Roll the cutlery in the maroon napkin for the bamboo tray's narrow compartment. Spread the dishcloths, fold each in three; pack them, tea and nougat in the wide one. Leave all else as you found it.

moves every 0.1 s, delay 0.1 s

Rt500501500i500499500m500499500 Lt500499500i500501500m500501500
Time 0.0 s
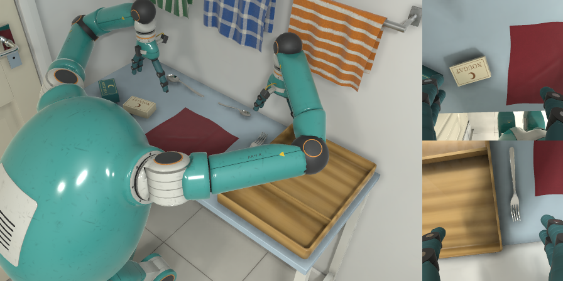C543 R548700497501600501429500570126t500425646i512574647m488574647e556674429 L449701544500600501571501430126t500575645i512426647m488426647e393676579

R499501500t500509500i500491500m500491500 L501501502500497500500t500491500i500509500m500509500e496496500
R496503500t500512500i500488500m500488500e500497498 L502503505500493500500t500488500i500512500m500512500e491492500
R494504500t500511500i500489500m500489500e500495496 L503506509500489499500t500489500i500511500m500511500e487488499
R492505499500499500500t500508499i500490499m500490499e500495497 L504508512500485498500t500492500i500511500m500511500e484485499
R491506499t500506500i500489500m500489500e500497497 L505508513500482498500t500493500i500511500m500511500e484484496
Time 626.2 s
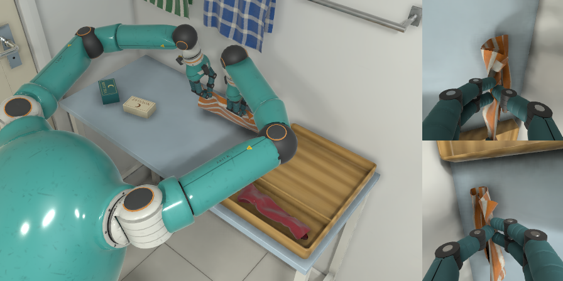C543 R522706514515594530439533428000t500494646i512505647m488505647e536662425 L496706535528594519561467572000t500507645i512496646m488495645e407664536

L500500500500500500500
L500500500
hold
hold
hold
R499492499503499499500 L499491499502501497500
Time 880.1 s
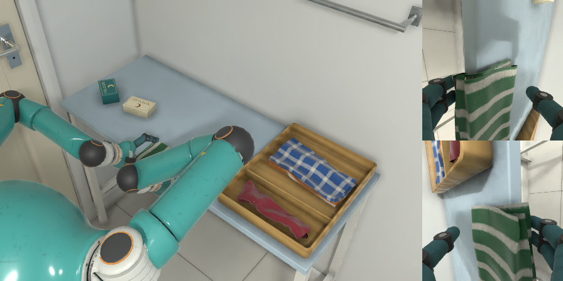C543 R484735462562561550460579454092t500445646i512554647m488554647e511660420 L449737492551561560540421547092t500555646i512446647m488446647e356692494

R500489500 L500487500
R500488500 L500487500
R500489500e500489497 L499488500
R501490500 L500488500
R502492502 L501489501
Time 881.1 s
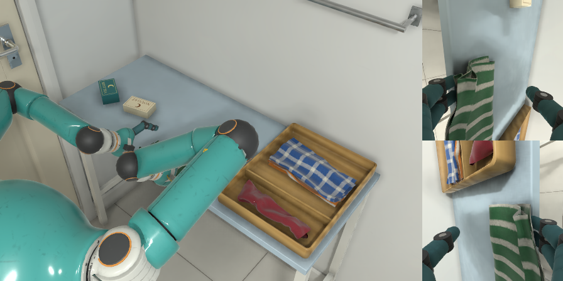C543 R485726463562561550460579453093t500445646i512554647m488557646e513653417 L450726492551561560540421547092t500555646i512446647m488446647e356685495

R501500501
R501500501500500500500m500495501
hold
Rm500494501
R500501501t500503500i500496500 Lt500495500i500503500m500504500
R499503499t500511500i500488500m500487500 L498504498t500488500i500511500m500512500
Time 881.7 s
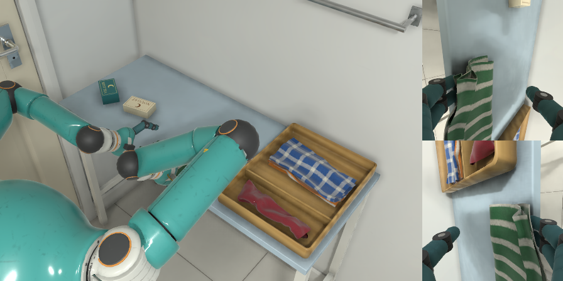C543 R486726463561562550459578453093t500445646i512554647m488557646e513653417 L450726492551561560540421547092t500555646i512446647m488446647e356685495

R497506497i500488500 L497507497t500488500i500511500m500512500
R496508496i500488500m500501500 L497508496i500511500m500512500
R496507496501499500500t500504499i500489500 L496508496499500501500t500496500i500511500m500511500
R497505497t500503500i500495500 Lt500497500i500505500m500505500
Rt500505500i500495500 L499501499500500500500t500495500i500505500m500505500
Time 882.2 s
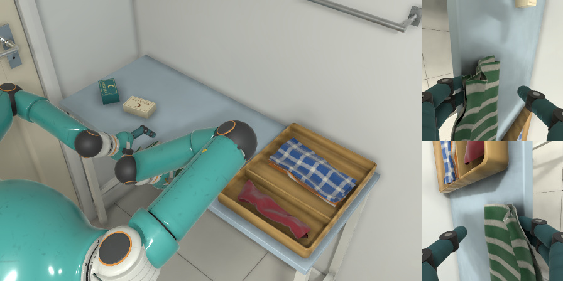C543 R484728461561561550460579453073t500456646i512539647m488553647e512655418 L448729491551562560540421547066t500543646i512460647m488461647e355687494

Li500504500
Rt500504500i500498500 Lt500495500
Rt500501500 Li500503499m500503499
Rt500509499i500492499m500491501 Lt500490499i500507499m500508499
Rt500503500i500499500m500496500 Lt500499500i500500499m500500501
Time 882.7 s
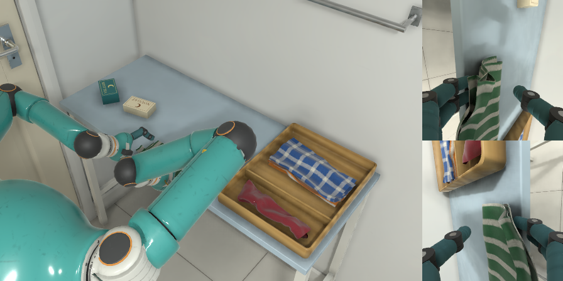C543 R484729461561561551460579453067t500461646i512535647m488556647e512656419 L448729490551562560540421547054t500537646i512466647m488466647e355687494

Ri500501500m500489500 Li500498500m500498500
Rt500501500i500501500m500490499 Lt500498500i500502500m500502500
R499502498t500510500i500491500m500489500 L499503499t500488500i500511501m500512500
R497505496t500512500i500488500m500488500 L497506497e500501500
R496507495500501499500t500512500i500488500m500488500 L496508496500501500500t500488500i500512500m500512500
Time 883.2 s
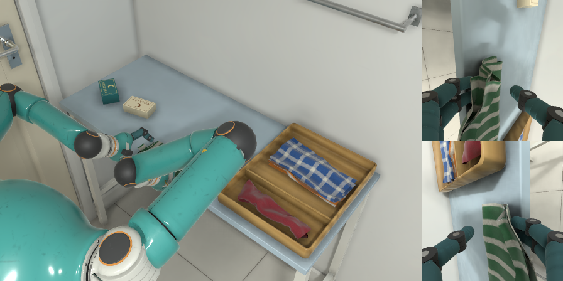C543 R483729461561561551460579453052t500468646i512531647m488542646e512656419 L448730490551562560540421547043t500530646i512470646m488471647e355687494

R496507495t500505500i500495500m500488500 L496507496t500494499i500505499m500505499
R497505497t500505500i500495500m500488500 L497505497t500498500i500502500m500502500
Rt500504500i500496500m500488500 Lt500495499i500504499m500504499
Rt500502500i500499500m500495500 Lt500488496i500510497m500510497
Rt500506498i500495499m500495499 Lt500481492i500515495m500516495
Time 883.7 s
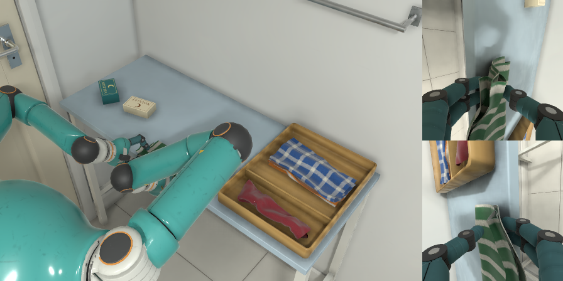C543 R482732459562561550460579454026t500480646i512519647m488527647e510659421 L446732488552562559540421547022t500519645i512480646m488481646e354689494

Rt500506498i500495499m500495498 Lt500486494m500512496
Lt500495499i500505499m500505499
Rt500503499i500497499m500495498 Lt500499501i500501501m500501501
Rt500503499i500497499m500496499 Lt500501501i500500501m500500501
Rt500504499i500497499 Lt500501501i500500501m500500501
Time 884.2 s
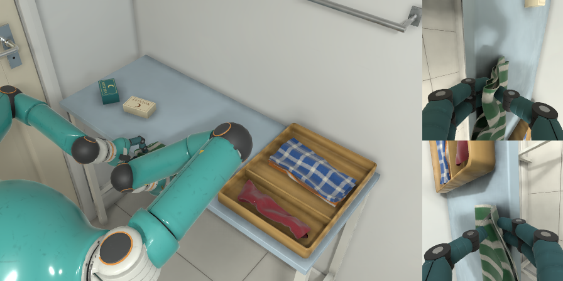C543 R482732459562561550460579454014t500487644i512514646m488522646e510659421 L447733488552562559540421547002t500509642i512489644m488490645e354689494

Rt500504499i500497499m500497500 L500501500501500500500t500497499i500504499m500504499
R499501499t500504499i500496499m500497500 L500502499t500492497i500507498m500507498
R499502498t500504499i500496499m500496499 L499503498t500491496i500508497m500507497
R499503498t500505499i500495499m500495499 L499503498m500507497
R498503499t500505499i500495499m500495499 L499503499
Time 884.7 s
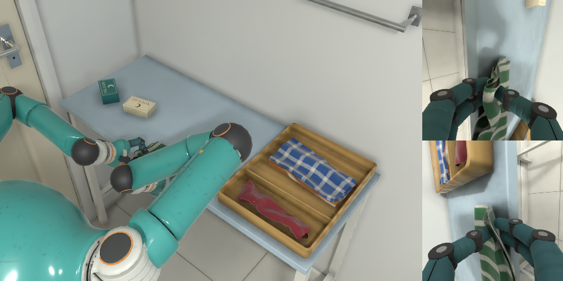C543 R482732458562561550460579454004t500492642i512510644m488517645e510659421 L446733488552561560540421546002t500509643i512490645m488491645e354689494

R498503499t500506498i500494498m500495499 L499502499500499500500
R499502499t500507497i500493498m500495499e500499501 L499502499
R500501499t500508497i500492498m500495499e498497501 L499501499
Ri500491497m500495499 L499501499
hold
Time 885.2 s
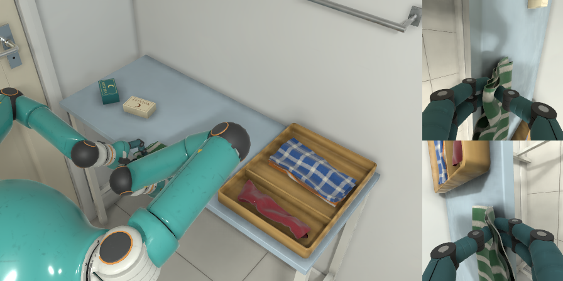C543 R481734458562561550460579454001t500494643i512510646m488513644e509659422 L446734487551561560540421546002t500509643i512490645m488491645e355690494

Rt500509496i500490496m500495498
R500500500
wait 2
R502495502498499502500 L502494503499500501500
R504489504497499503500 L504488505498500502500
R507483505497499505500 L506483507496500503500
R508480507496498506500 L507480509495500504500
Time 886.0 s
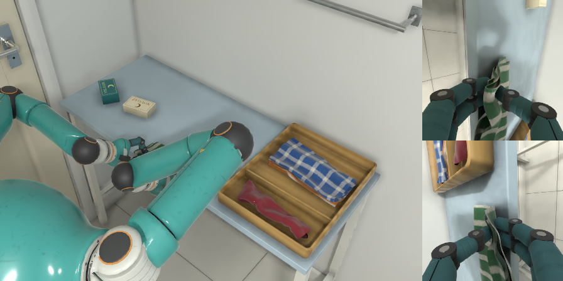C543 R482731459559564549458576451000t500494643i512510646m488512644e513655417 L447731489550564559542423548002t500509643i512490645m488491645e355686494

R509478509495498506500 L508477510494500505500
R510478510495499506500 L509477511494500505500e506477502
R510478511496499506500e512484477 L509477511494500505500e507478500
R509478510496498507500e510484479 L509478510494500505500e508481501
R509477510496498507500 L509477510494500505500
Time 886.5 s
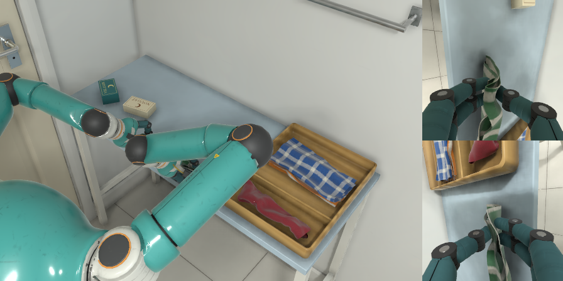C543 R487720463551573545452567444000t500494643i512510646m488512644e519648407 L451721494544573552548432556002t500509643i512489645m488491645e358677495

R509478510495498506500 L509478510494500505500
R508478509495499506500 L508477509495500505500
R506478508496499507500 L507477508495500505500
R506477506495499507500 L506476507494500505500
R505477505495499507500 L505476506494500505500
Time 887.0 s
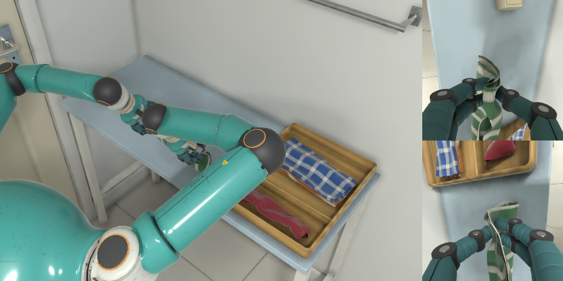C543 R491708468540583539446556437000t500494643i512510646m488512644e524642398 L455708499536582543554443563002t500509643i512489645m488491645e363669494

R504476505495498507500 L505476506494500505500
R504476505495499506500 L504476505494500505500
R504477504495499506500e498493496 L504477504494500505500
R503480503496499505500e497491496 L503479503495500504500
R502484502497500504500e498495498 L502484502496500503500
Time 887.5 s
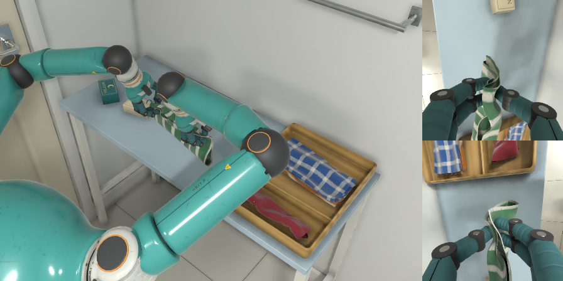C543 R493695471528591531441542431000t500494643i512510646m488512644e524639394 L457695501528590533559457569002t500508643i512489645m488491645e370661493

R501489501498500503500e499498500 L501489501497500503500
R500495501 L500494501
hold
R500500500500500500500
hold
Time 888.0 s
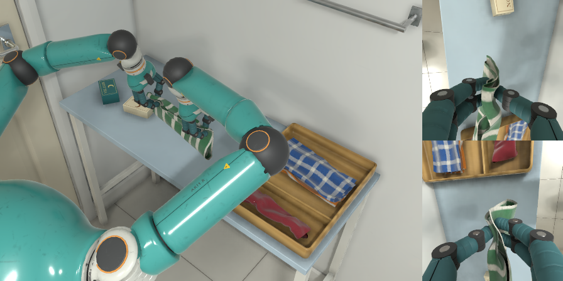C543 R493690471524593528440537429000t500494643i512510646m488512644e524638394 L458690502524593528561463570001t500508643i512489645m488491645e373658492

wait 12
B501499500
B502497499
B503493497
B504488494
B506483492
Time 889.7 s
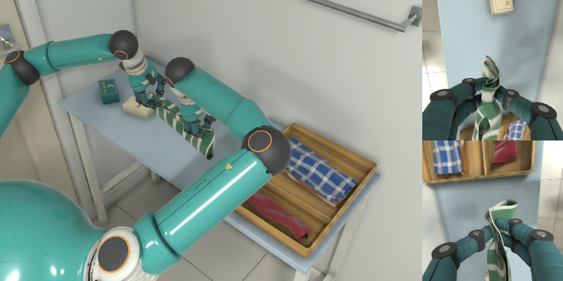C543 R495690471524593528439537430000t500494643i512510646m488512644e525638393 L460690501524593528561463570002t500508643i512489645m488491645e375658492

B508480490
B509476489
B511473488
B512469486
B512467485
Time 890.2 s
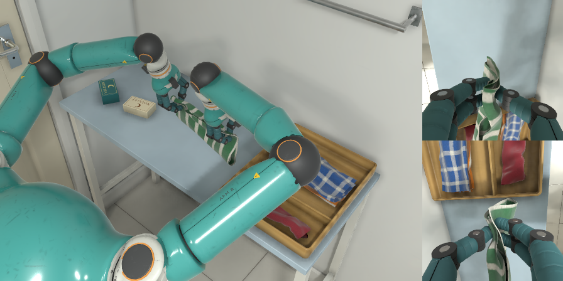C543 R512690465525593527437537432000t500494643i512510646m488512644e539638386 L477690497526593527563463568002t500508643i512489645m488491645e393658491

B513465484
B514464483
B514464483
B514463483
B513463483
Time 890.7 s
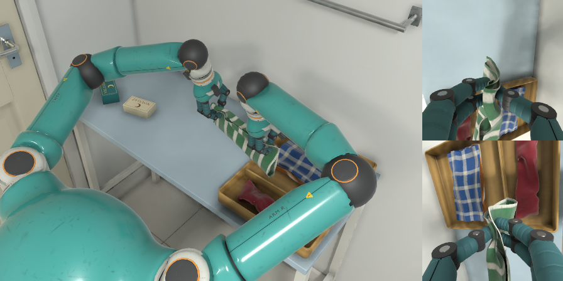C543 R539690455527593526433537436000t500494643i512510646m488512644e561638374 L507690489527593526568463564001t500508643i512489645m488491645e421658488

B513465483
B513466484
B512468486
B511471487
B510474488
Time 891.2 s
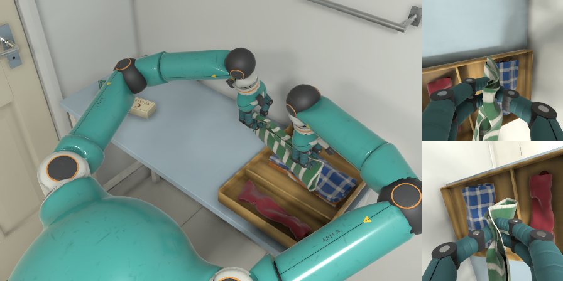C543 R565690443528593524429537440000t500494643i512510646m488512644e581638361 L535690479529593524571463559001t500508643i512489645m488491645e449658483

B509477489
B508481491
B506485493
B504489495
B502494497
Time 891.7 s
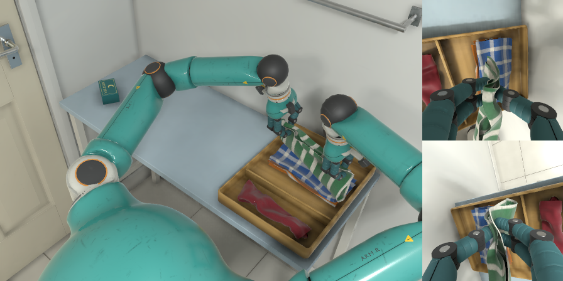C543 R581690435529593523426537443000t500494643i512510646m488512644e594638352 L552690472529593523574463556001t500508643i512489645m488491645e467658479

hold
hold
hold
hold
hold
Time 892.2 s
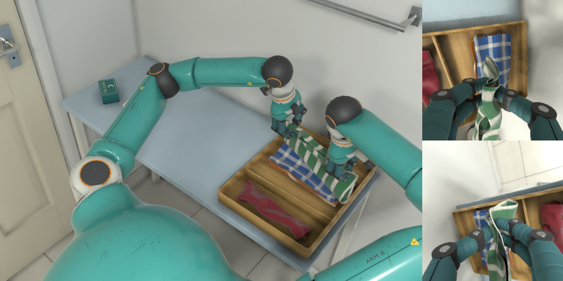C543 R582690434529593523426537444000t500494643i512510646m488512644e595638351 L554690471530593523574463556001t500508643i512489645m488491645e469658479

hold
L500500500
hold
hold
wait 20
R503501506500499500500 L502501505500499500500
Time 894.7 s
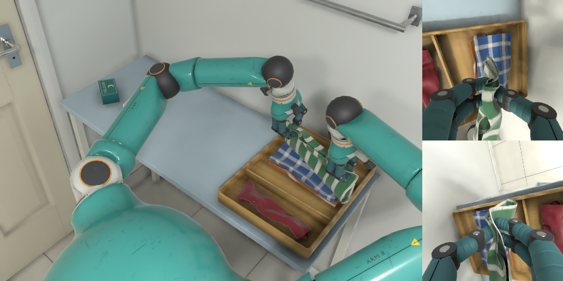C543 R582690433529593523426537444000t500494643i512510646m488512644e595638351 L554690471530593523574463556001t500508643i512489645m488491645e469658479

R506503512500498500500 L503503510500498500500
R509505518500497499500 L505505515500497500500
R512506522501496499500 L507506519501496499500
R512506524501496500500 L508506520501496499500
R512506524501496500500 L507506520501496499500
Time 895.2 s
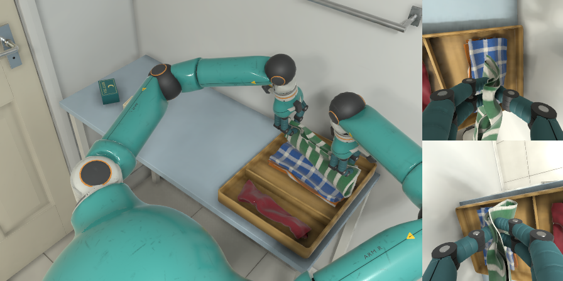C543 R586692441529593524429538440000t500494643i512510646m488512644e595640356 L556692477529592525571462559001t500508643i512489645m488491645e470659478

R512506524501496499500 L507506520501496499500
R512505524501496499500 L507506520500496499500
R512505524501496499500 L507506519500496500500
R512506524501496499500 L508506520501496500500
R512506524501496499500 L508505520501495499500
